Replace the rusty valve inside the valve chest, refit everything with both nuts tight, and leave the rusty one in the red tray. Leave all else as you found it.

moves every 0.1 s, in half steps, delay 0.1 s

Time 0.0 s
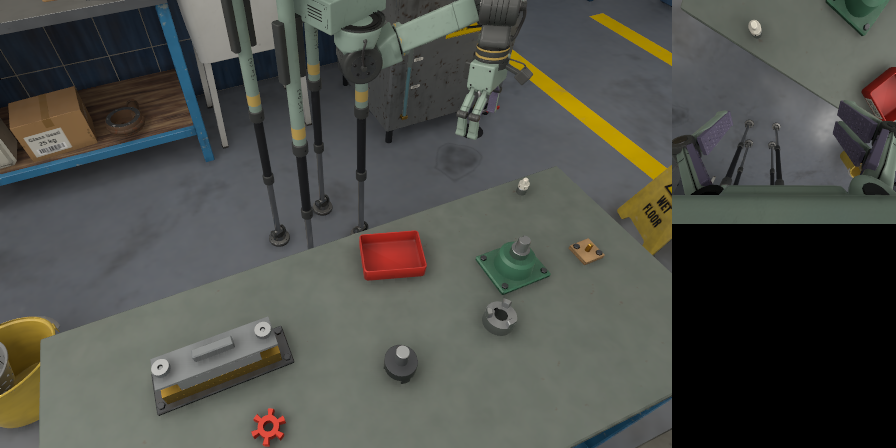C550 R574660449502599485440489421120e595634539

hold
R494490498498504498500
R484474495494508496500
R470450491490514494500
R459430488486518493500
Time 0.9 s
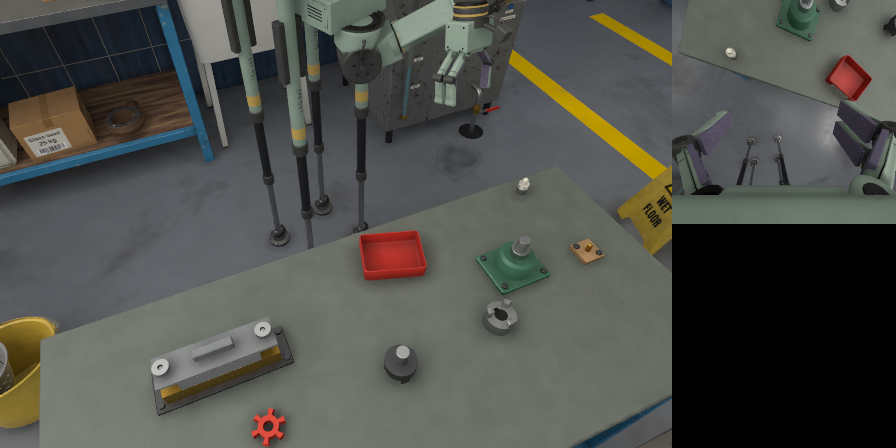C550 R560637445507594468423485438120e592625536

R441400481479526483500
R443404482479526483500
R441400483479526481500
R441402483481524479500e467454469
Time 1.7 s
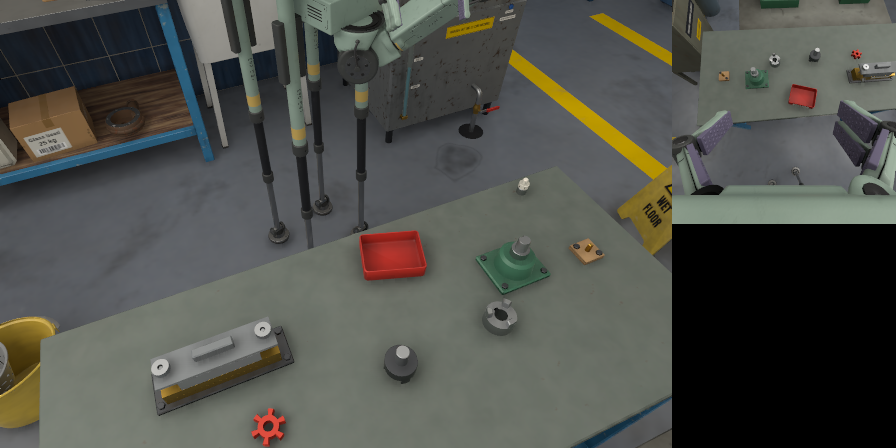C550 R536596438515578439404497473120e580609519

R490480494496504494500e493502468
R498492498
hold
hold
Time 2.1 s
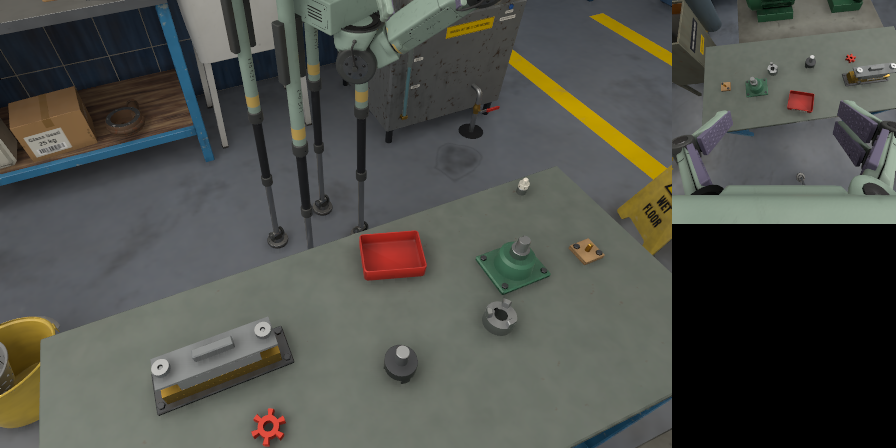C550 R534592438516576437403500476120e579609512

hold
B500499500
B501495500
B502490500
B504484500
B505479500
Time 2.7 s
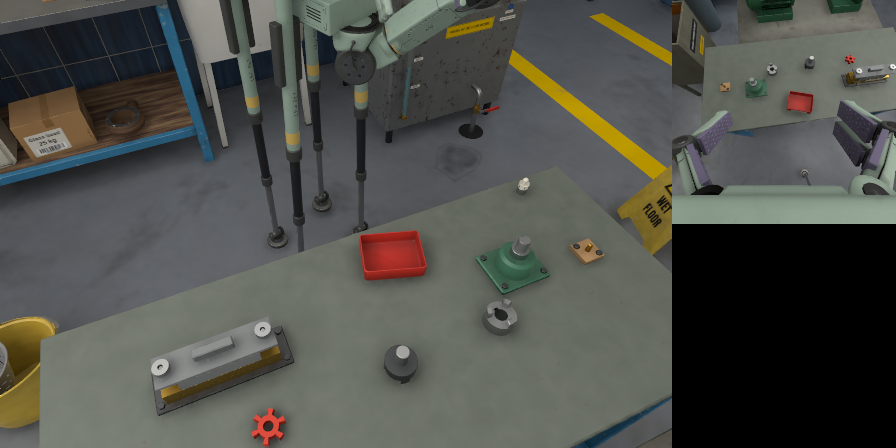C550 R533592436516576437403500476120e577609510

B506476500
B506472500
B507468500
B508465500
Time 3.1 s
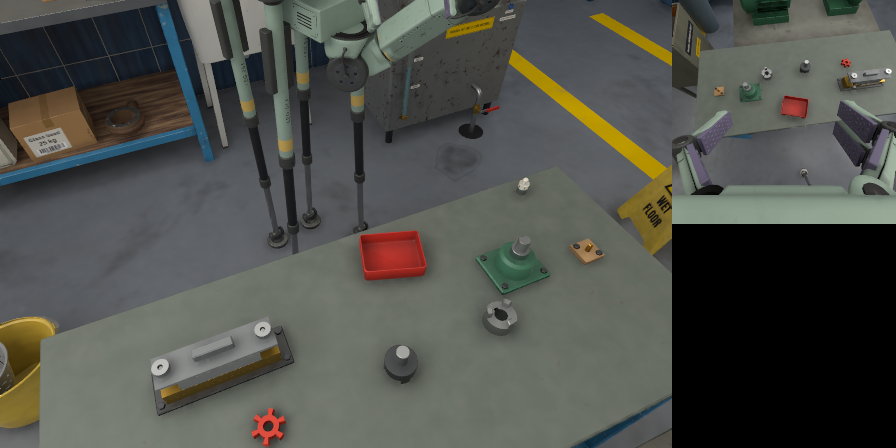C550 R527592427516576436403500476120e571609501

B509462500
B509459500
B509458500
B509458500
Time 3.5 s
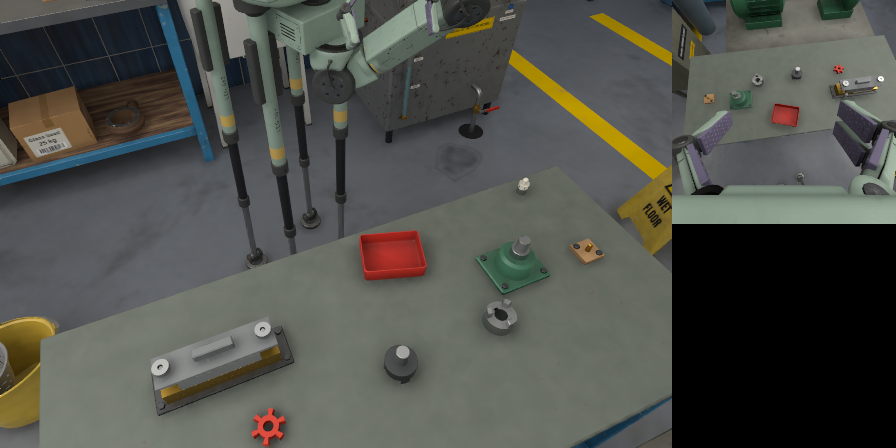C550 R518592413516576437403500476120e562609488

R500500500 B510457500
B510458500
B509459500
B509460500
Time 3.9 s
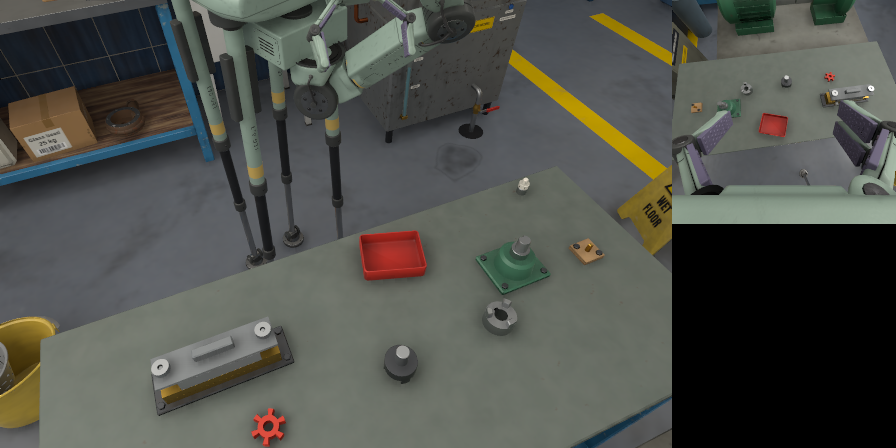C550 R507592397516576437403500476120e551609472

B508462500
B508465500
B507469500
B506472500
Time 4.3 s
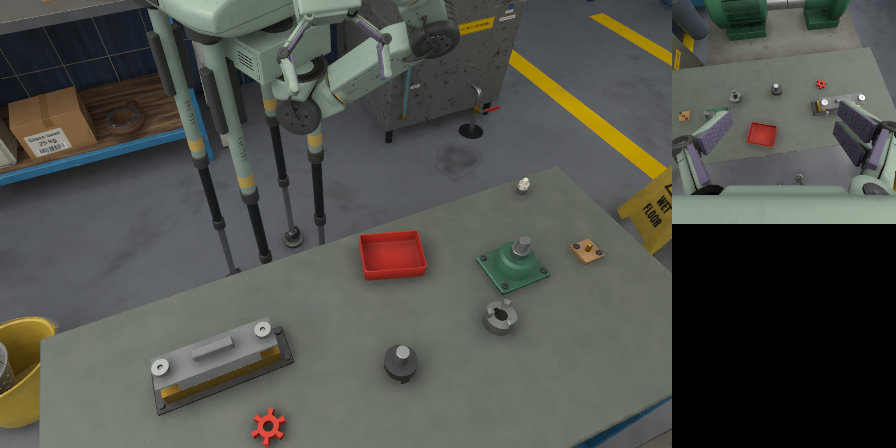C550 R497592383516576437403500476120e541609458

B505476500
B505481500
B504486500
B502490500
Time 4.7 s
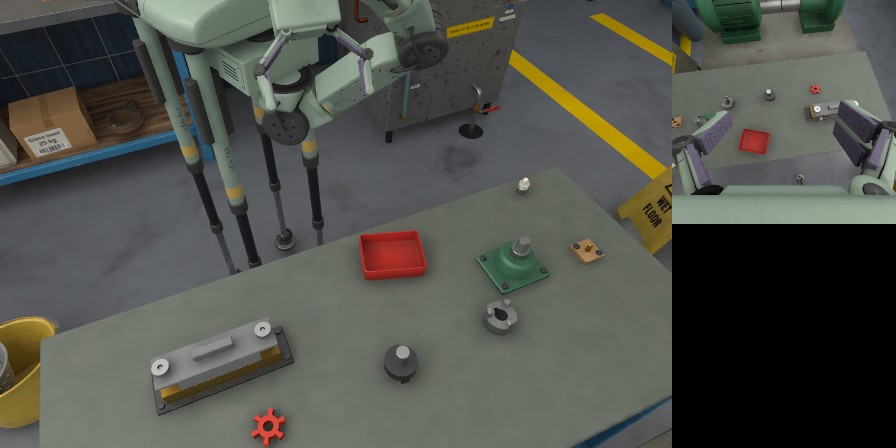C550 R491592374516576437403500476120e535609449

hold
hold
hold
hold
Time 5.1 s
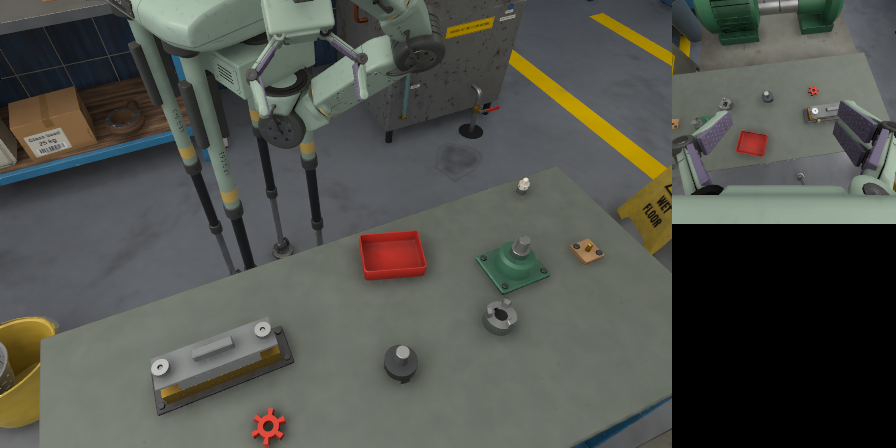C550 R489592372516576437403500476120e534609447

hold
hold
hold
R488512491502506498500
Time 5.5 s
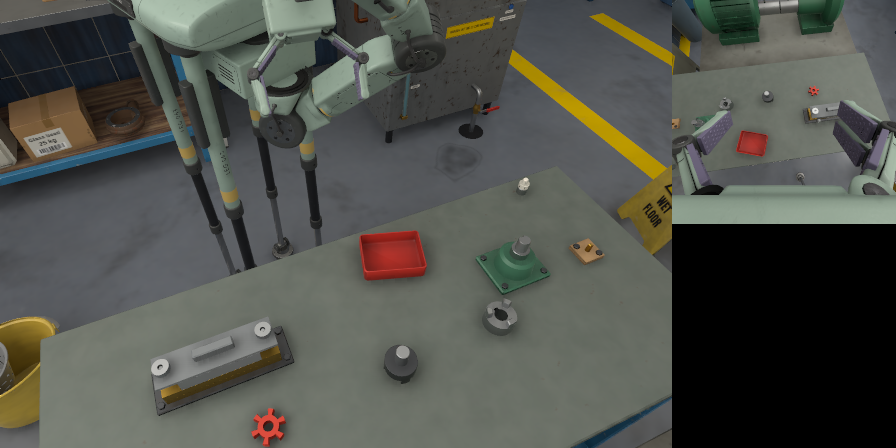C550 R489592372516576437403500476120e534609447

R471528477506514494500
R452546462508524490500
R440558453509532488500
R432566447509538488500e491520440
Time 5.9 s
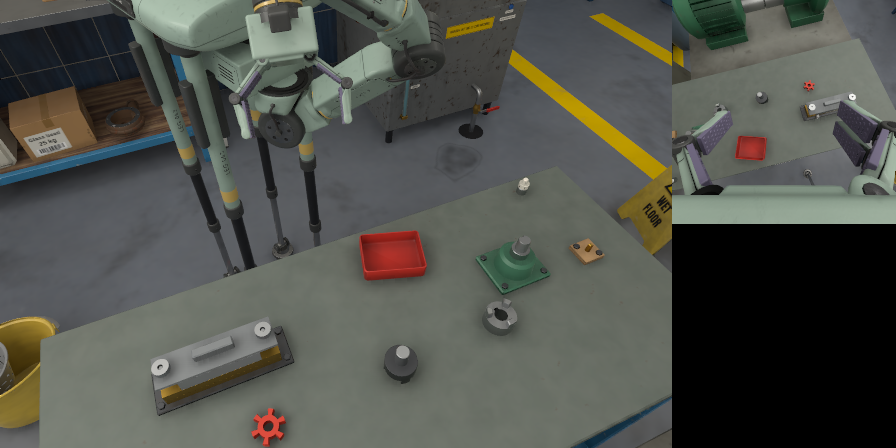C550 R482599366512578438401507489120e533610442

R423572443509540488500e489524432
R423572441509540486500e483522433
R423570443509542486500e477522433
R423572443513542485500e471522429
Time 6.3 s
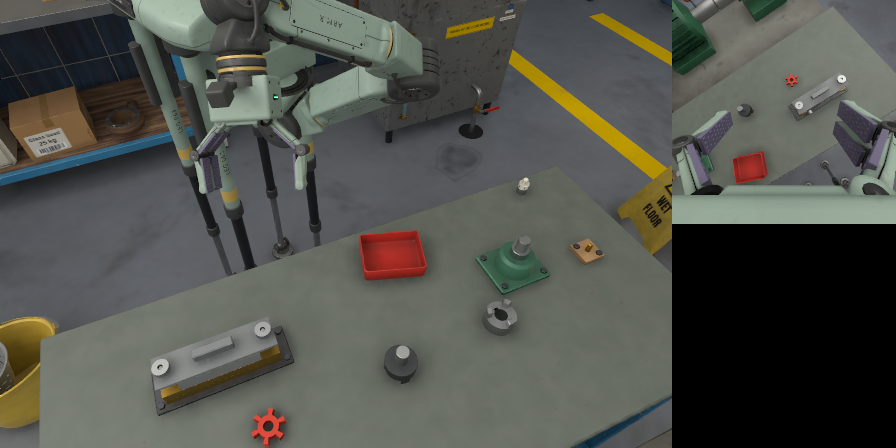C550 R465615354503582442403517520120e530614429

R423574441515542485500e461520426
R423574441519542483500e451520424
R425572443521542483500
R423574441527544483500
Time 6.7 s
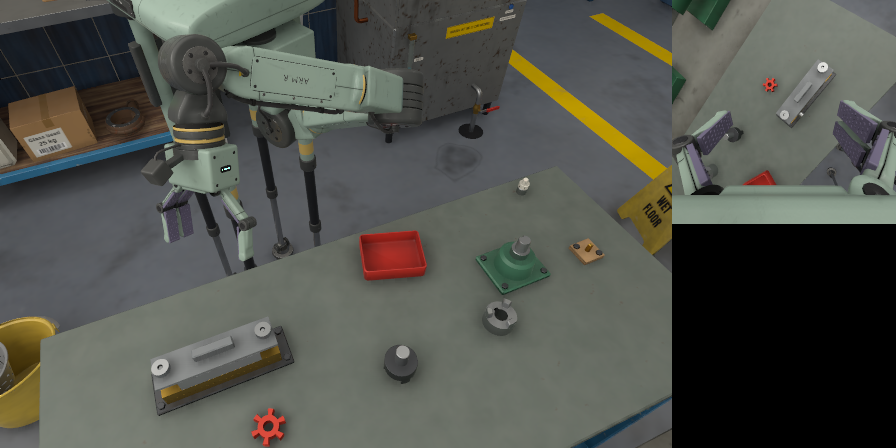C550 R449631341497589454417524551120e521618413

R423574441533544483500
R423574443537544484500
R428570447537544486500
R438560453532538491500
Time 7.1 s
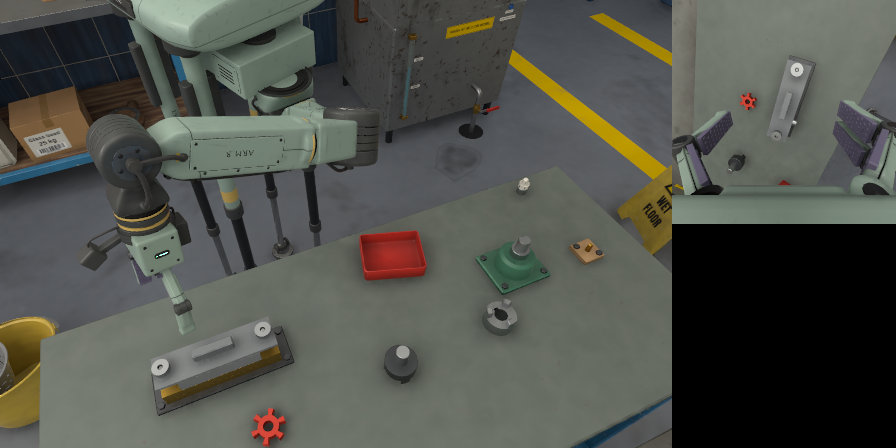C550 R432647329497598480442515580120e502622395

R448550460526530493500
R465536474520522495500
R479522485512514497500
R492510492504506500500
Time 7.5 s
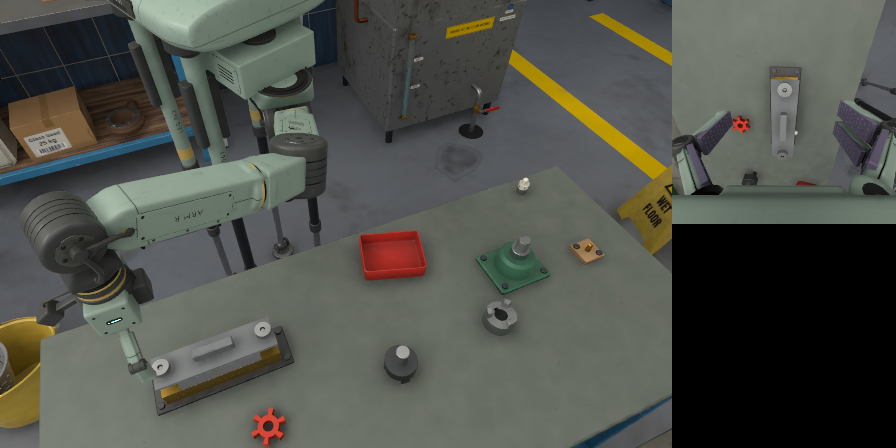C550 R422657322500600499461501592120e480629384

hold
hold
hold
hold
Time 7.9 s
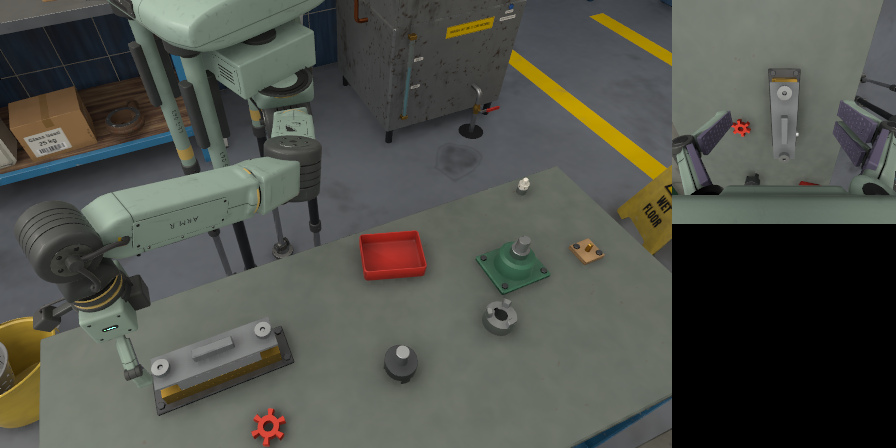C550 R421658321500600500463500593120e477630384

R500516500500502500460
R500536500500504500460
R500548500500504500460
R498550500500504500460
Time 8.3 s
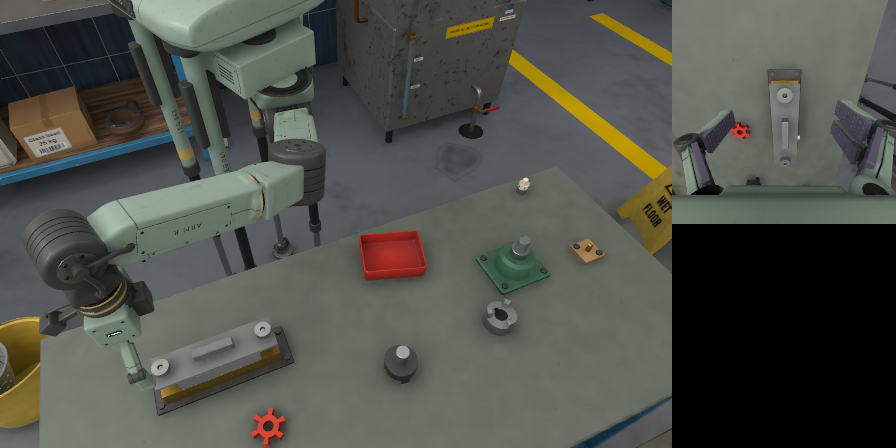C550 R421663321500600500464500593112e479631383

R498550500500506500460
R498550500500506502460
R498546500500504502460
R500542500500504500460
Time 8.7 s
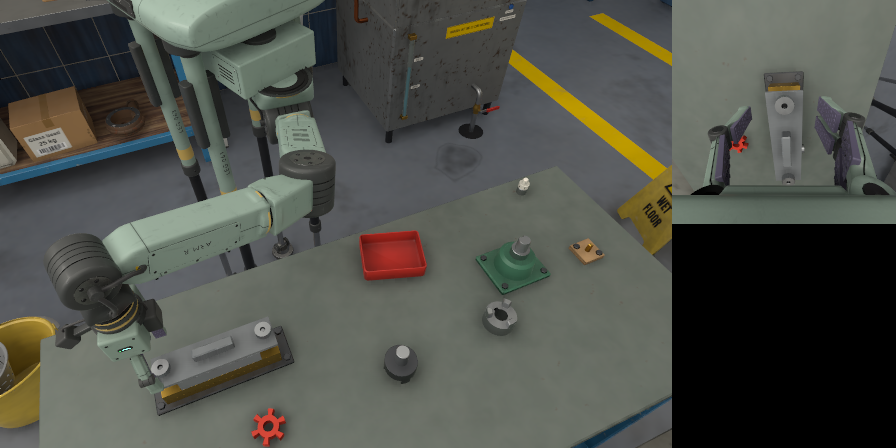C550 R421674321500600500468500595077e483637382

R500532500500504500500
R500522500
R500510500500502500500
hold
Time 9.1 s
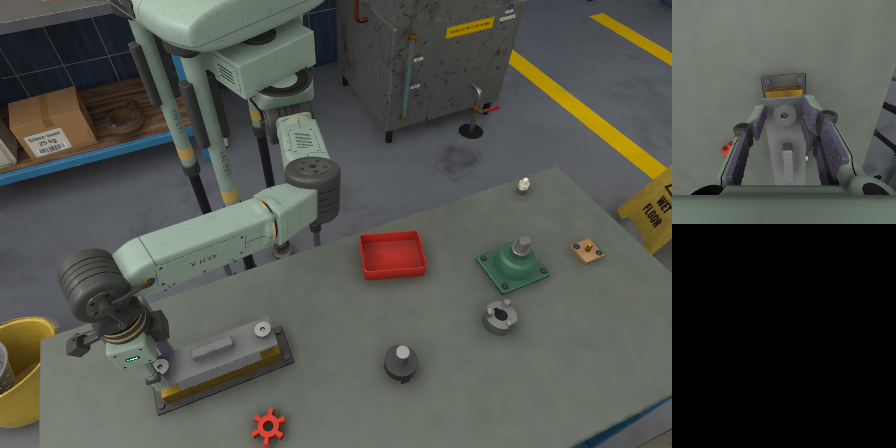C550 R421680321500600500470500595042e485640381

hold
R500500500
hold
R500500500500500500494
R500498502
R500498502500500500475
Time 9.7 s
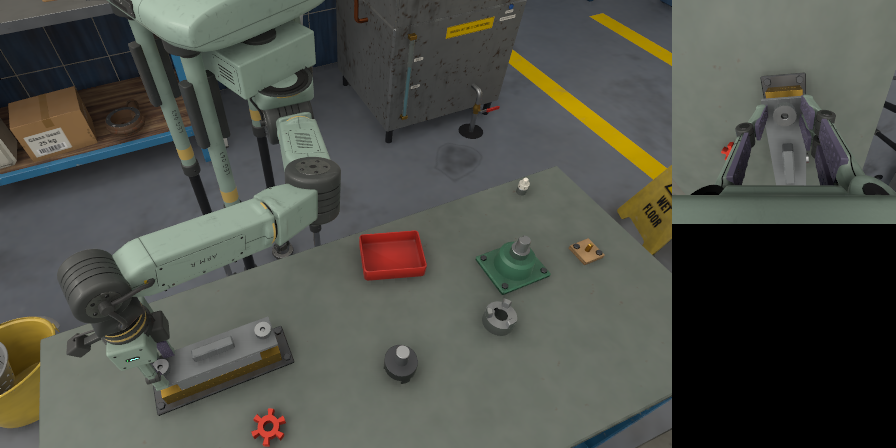C550 R421680321500600500471500596041e485640381

R500498500
hold
hold
hold
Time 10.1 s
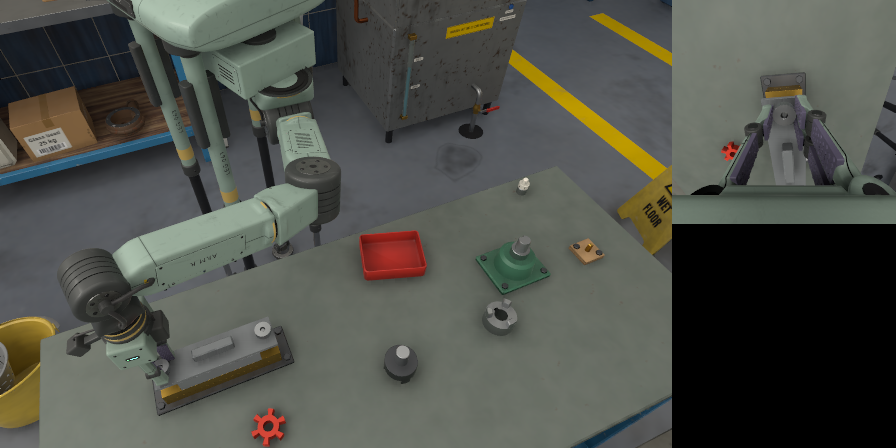C550 R421680321500600500470500596026e485640381

hold
R500500500500490500500
R500500500500470500500
R500500500500442500500e498502498
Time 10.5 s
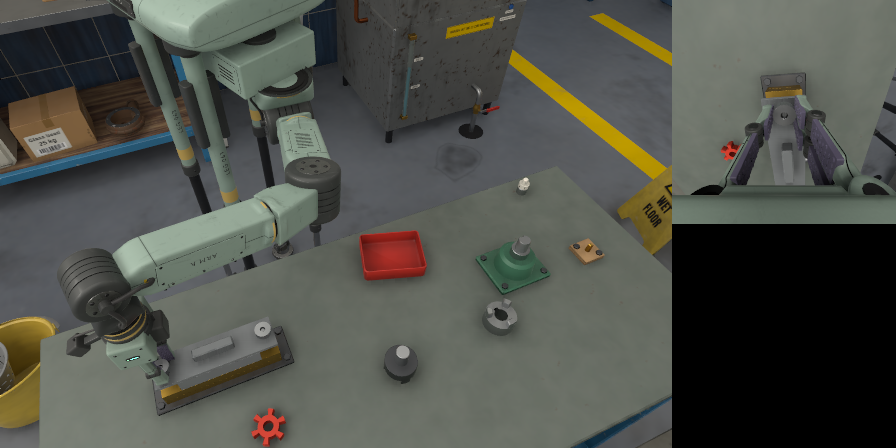C550 R421680321500600500468500595026e485640381

R500500500500410500500
R500498500500390500500
R500498500500384500500
R498498500500382500500
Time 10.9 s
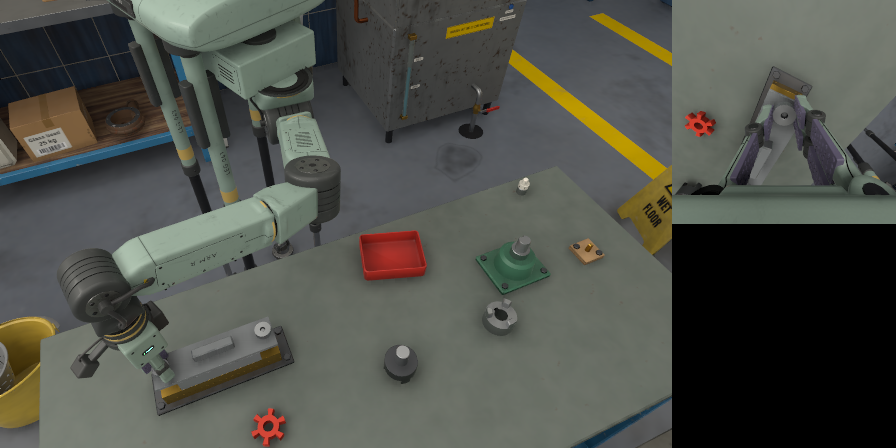C550 R421680321500600500420500560026e485639381

R498498500500382500500
R498498500500380500500
R500498500500382500500
R500498500500386500500
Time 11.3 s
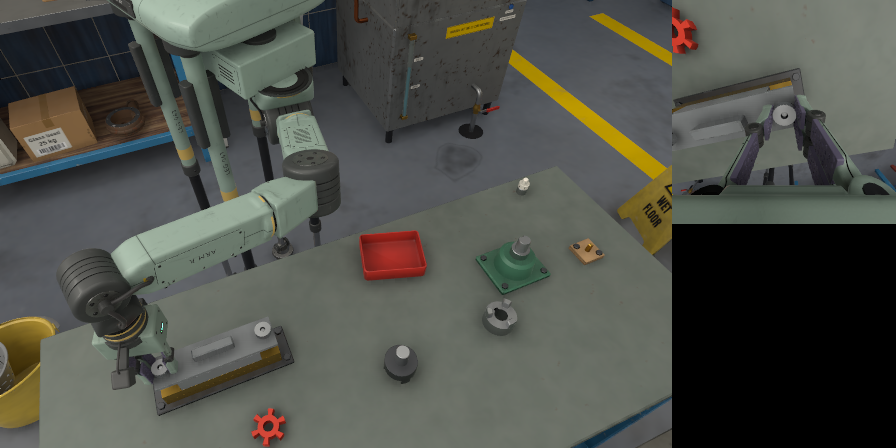C550 R421680321500600500403500474026e485637382

R498498498500382500500
R498498498500384500500
R500498498500382500500
R500498498500384500500
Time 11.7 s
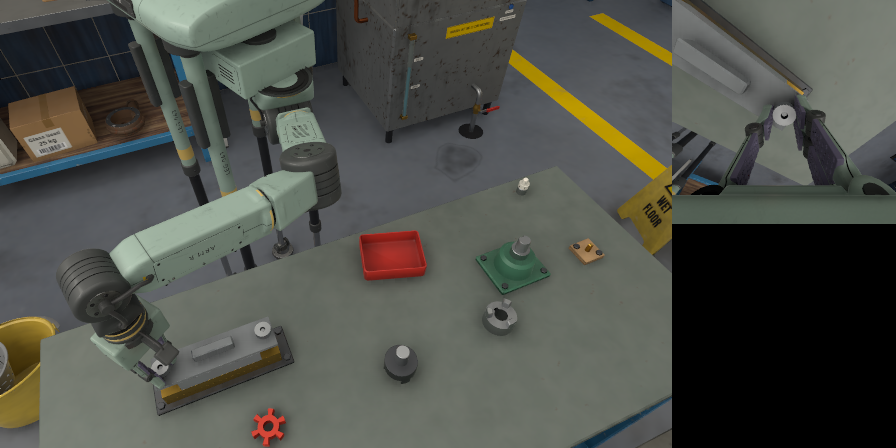C550 R421680321500600500457500410026e485633383

R500498498500380500500
R500498498500408500500
R500500498500456500500
hold
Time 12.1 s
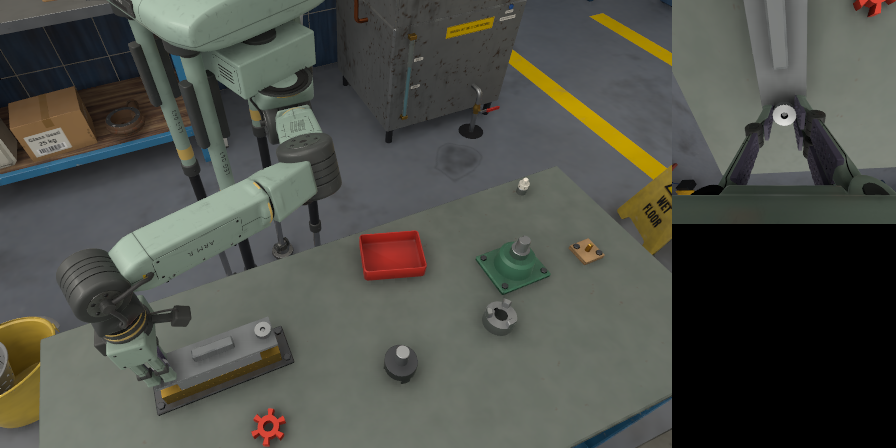C550 R421680321500600500535500406026e484630385

hold
R500500498500502500510
hold
hold
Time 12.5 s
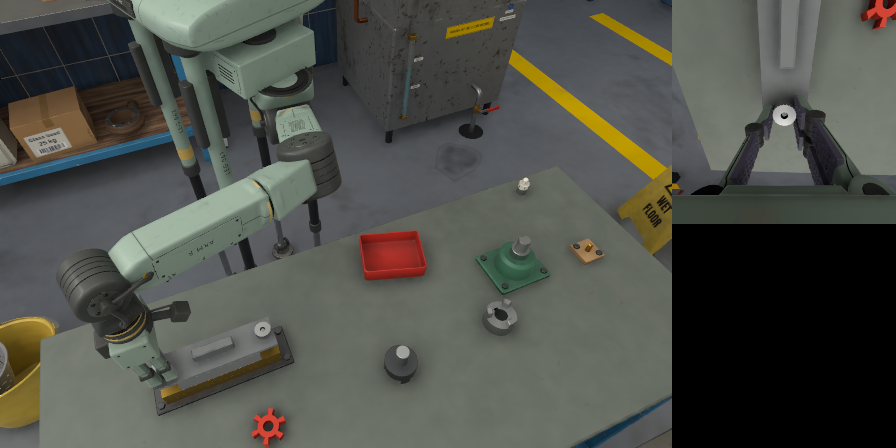C550 R421680321500600500540500408026e484630385

hold
R500500500500508500500
R500500500500548500500
R500500500500594500500
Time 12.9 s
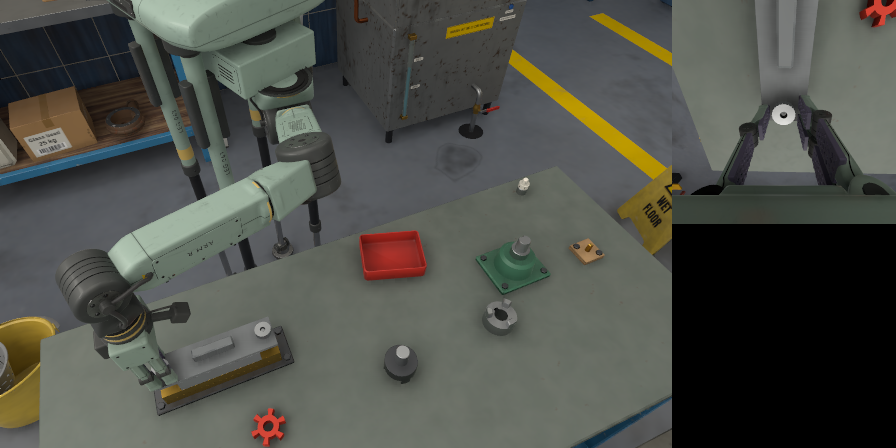C550 R421680321500600500538500407036e484630385

R500500500500612500500
R500500500500618500500
R500500500500616500500
R500500500500618500500
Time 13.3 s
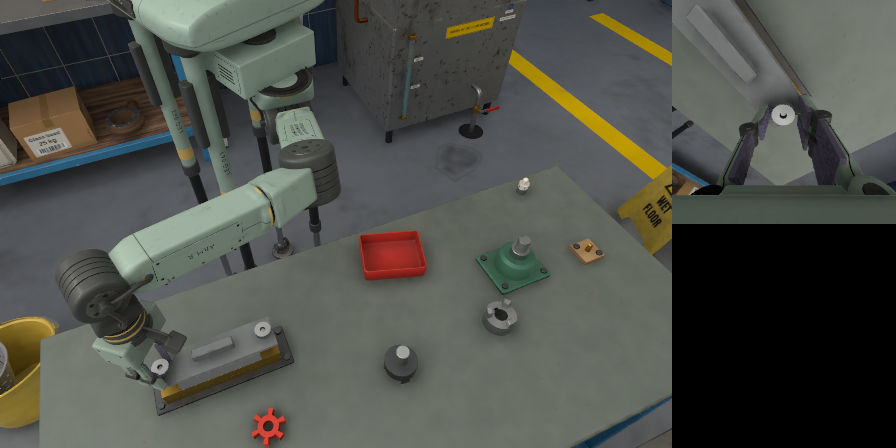C550 R421680321500600500462500407036e484633384

R500500500498618500500
R500500500500618500500
R500500500500618500500
R500500500500618500500
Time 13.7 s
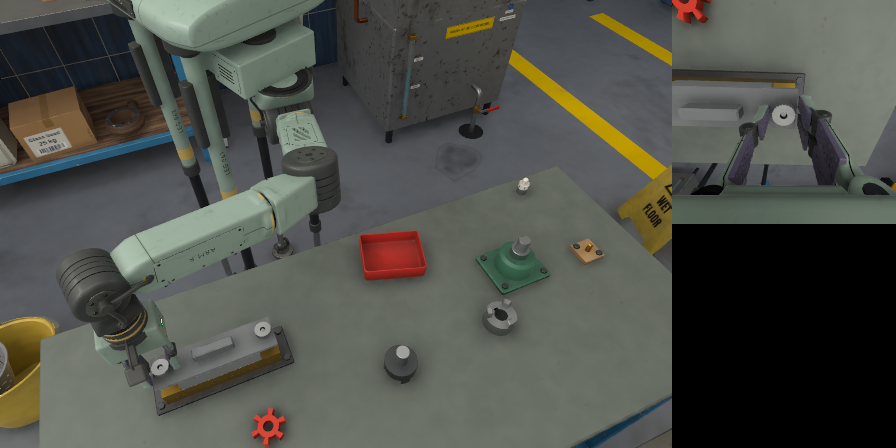C550 R421680321500600500404500471036e485636382

R500500500500618500500
R500500500500616500500e500518494
R500500500500620500500
R500502500500616500500
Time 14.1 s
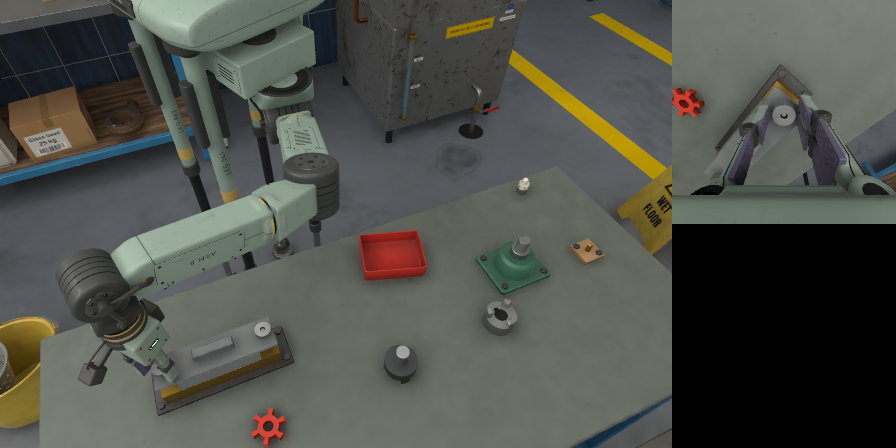C550 R421680321500600500417500556036e485639381

R500500500500618500500
R500500500500618500500
R500500500500616500500
R500500500500616500500
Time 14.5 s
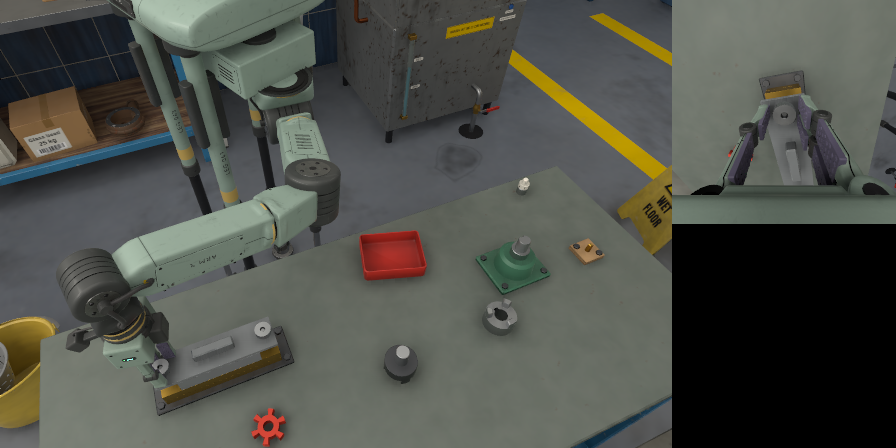C550 R421680321500600500491500600036e485641381

R500500500500616500500e500490502
R500500500500618500500
R500500502500618500500
R500502500500618500500
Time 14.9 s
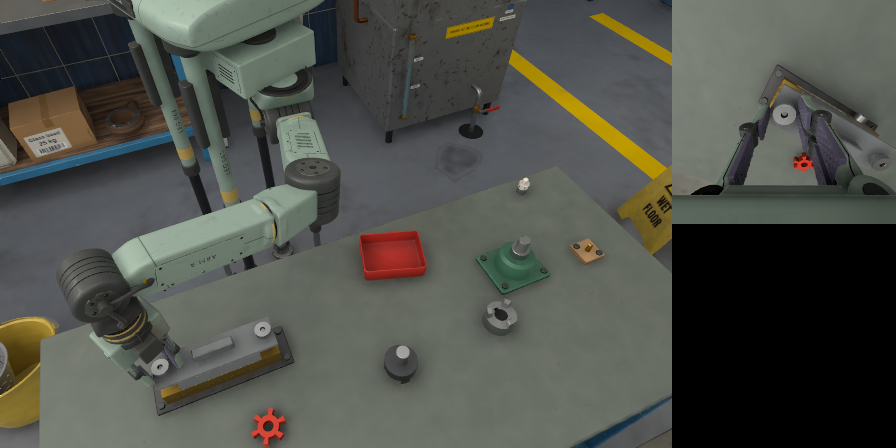C550 R421680321500600500571500571036e485641381

R500500500500618500500
R500500500500620500500
R500500500500620500500
R500500500500610500486
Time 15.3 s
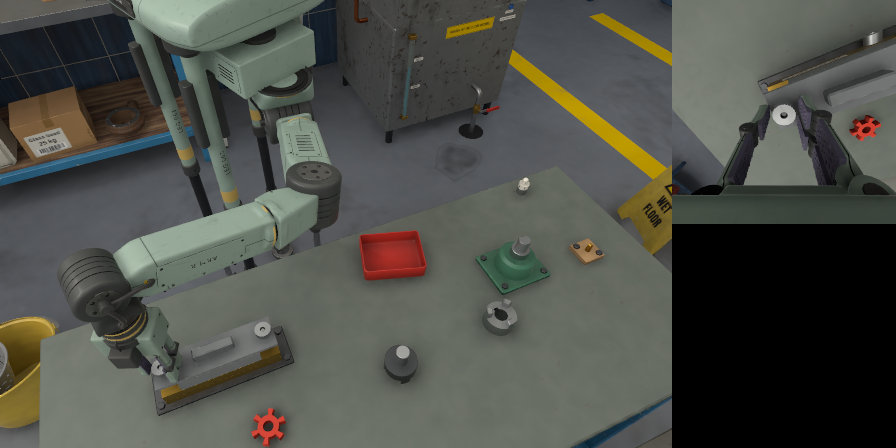C550 R421680321500600500599500490036e485643380

R500500500500568500500
hold
R500500500500504500500
hold
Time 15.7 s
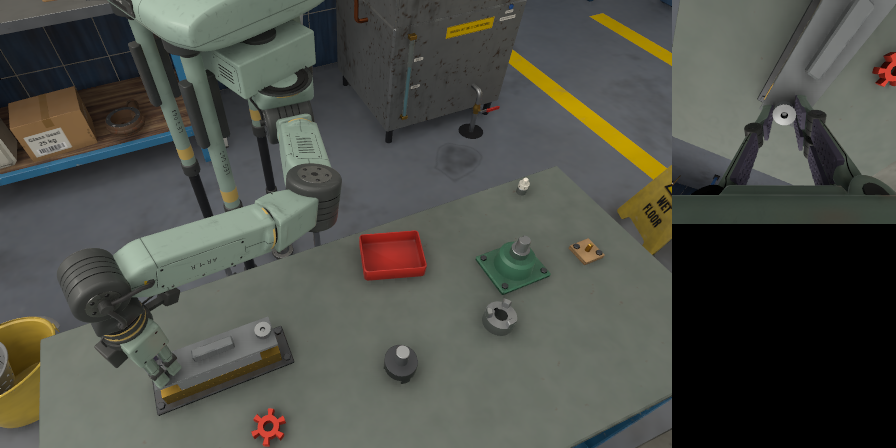C550 R421680321500600500581500441027e485644380

hold
R500500500500492500500
R500500500500454500500
R500500500500412500500
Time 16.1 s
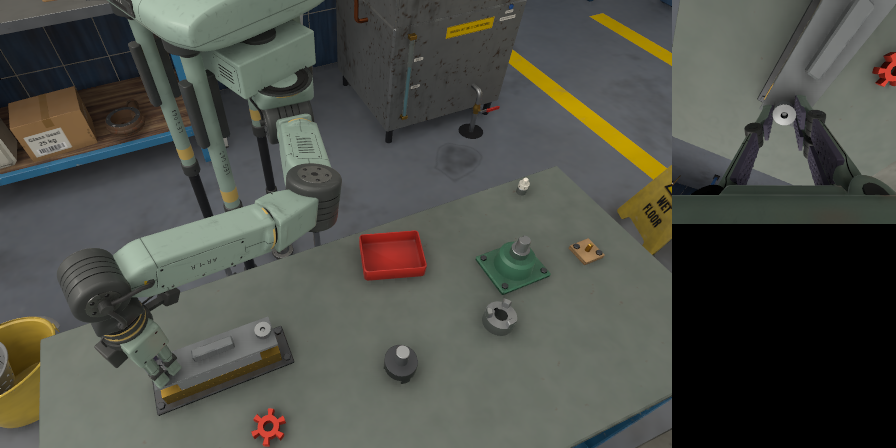C550 R421680321500600500582500442026e485644380

R500500500500392500500
R500500500500388500500
R500500500500390500500
R500500500500392500500
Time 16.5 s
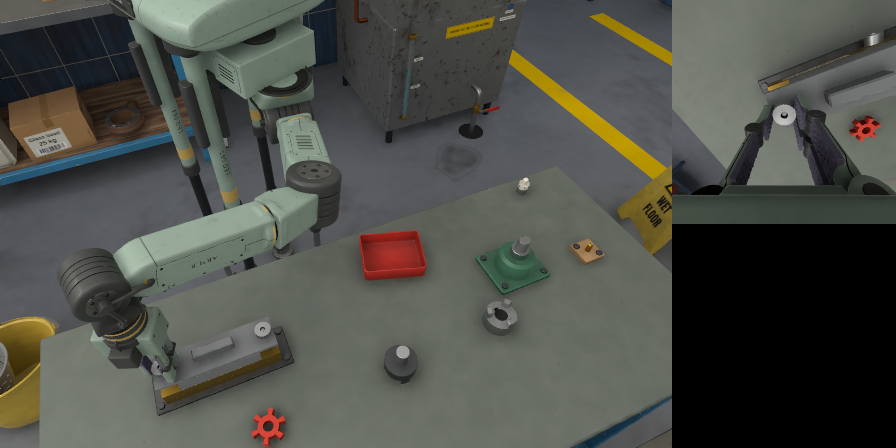C550 R421680321500600500599500513026e485642381

R500500500500390500500
R500500500500390500500
R500500500500390500500
R500500500500390500500
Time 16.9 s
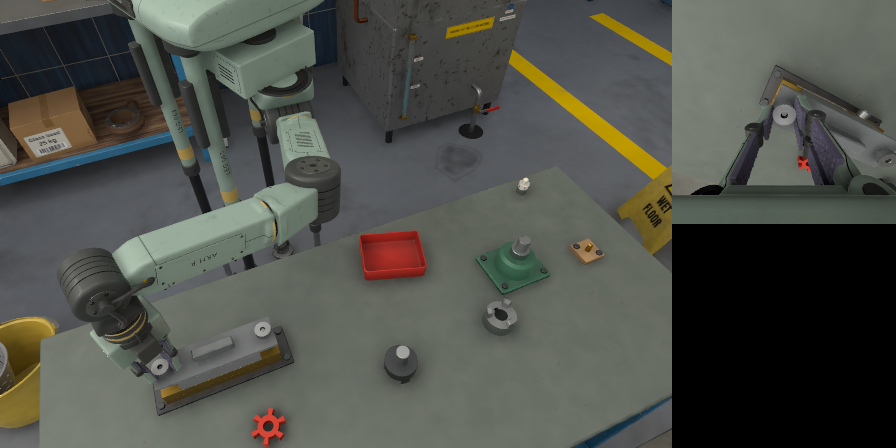C550 R421680321500600500559500581026e485640381

R500500500500392500500
R500500500500392500500
R500500500500390500500
R498500500500390500500
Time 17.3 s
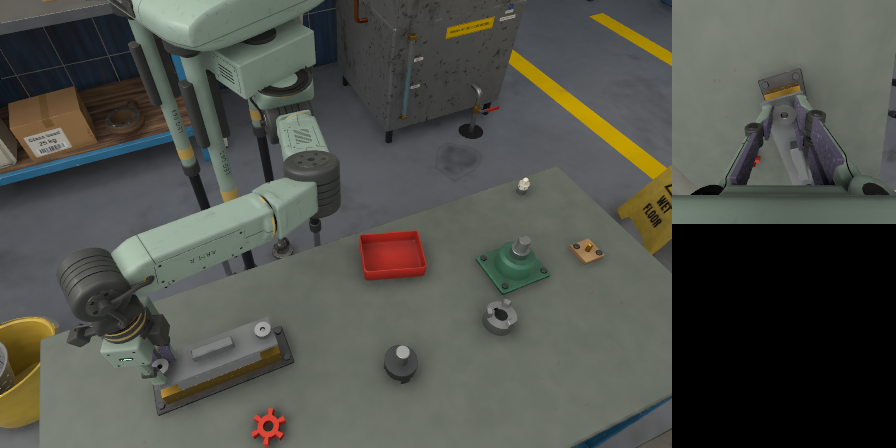C550 R421680321500600500480500598026e485637382

R498500500500390500500
R498500500500392500500
R498500500500390500500
R498500500500390500500
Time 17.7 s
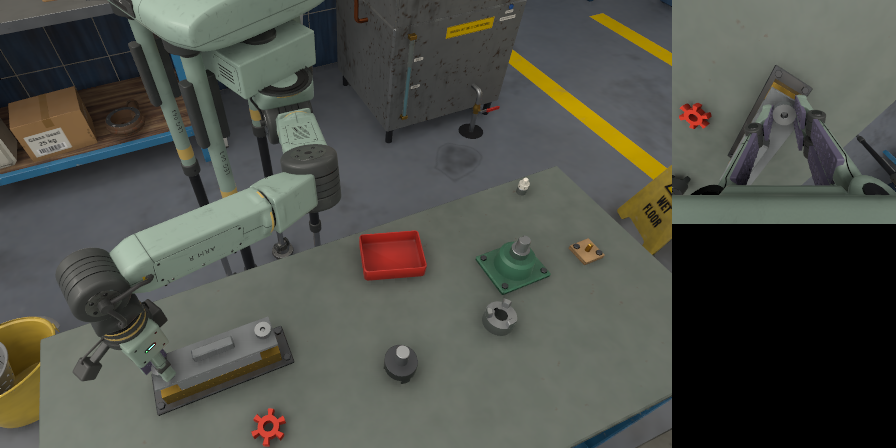C550 R421680321500600500414500552026e485634383

R498500498500392500500e498496502
R498500498500390500500
R500500498498390500500
R500500498498388500500
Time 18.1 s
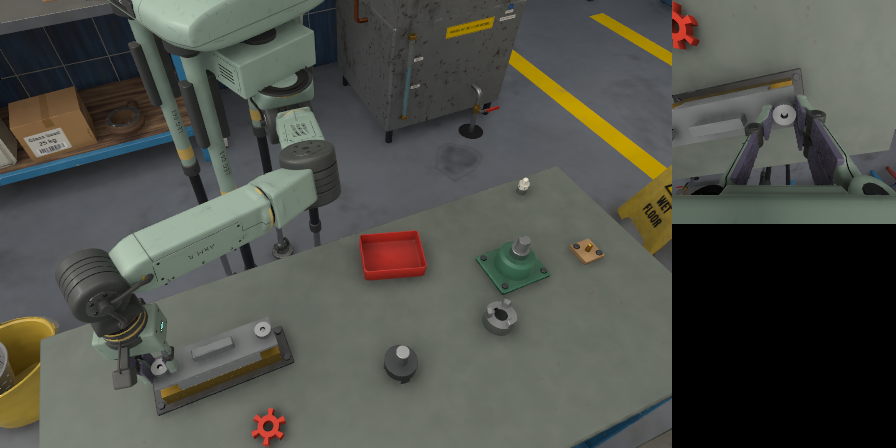C550 R421680321500600501404500472026e484632384

R500500498500390500500
R500500498500388500500
R500500498500390500500e500500500
R500500498500388500500
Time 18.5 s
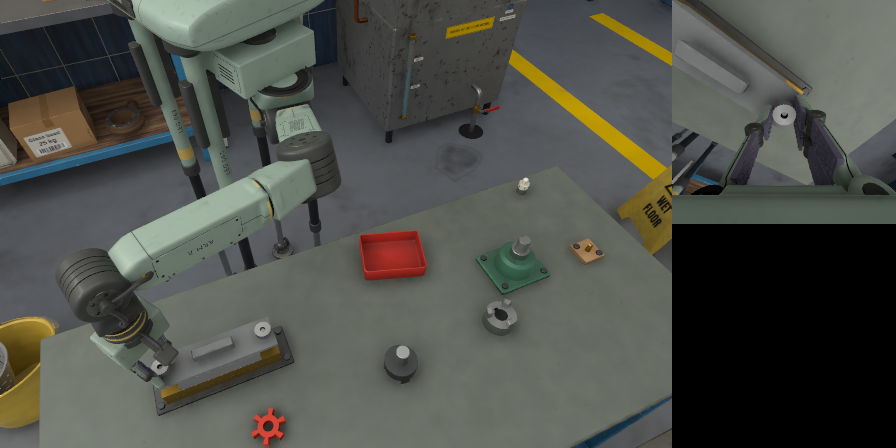C550 R421680321500600500455500411026e484629385

R500500498500392498500
R500500498500396498500
R500500498500434500500
R500500498498476500500
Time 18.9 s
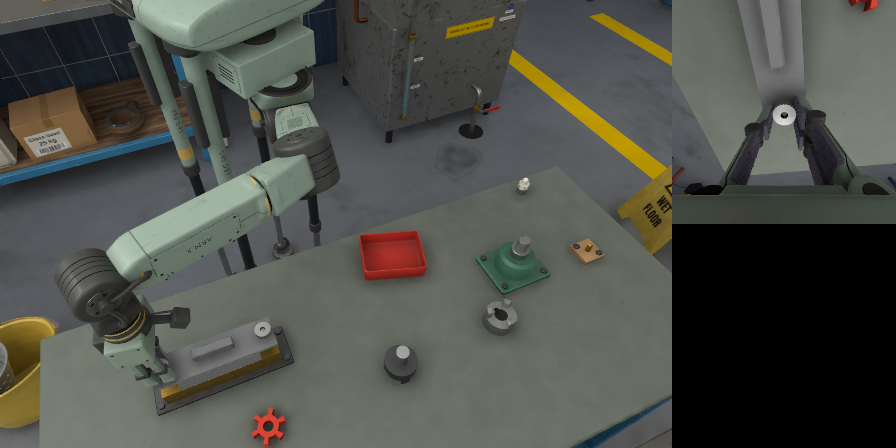C550 R421680321500600501534500406026e483627386

hold
R500500498500500500500
hold
hold
R500500498500500500510
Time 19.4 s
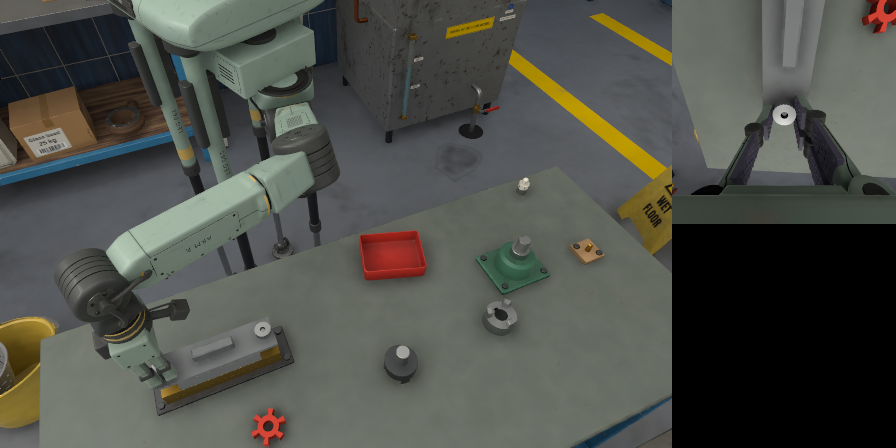C550 R421680321500600500544500410026e483627386

hold
hold
R502500500
R502500502500510500500
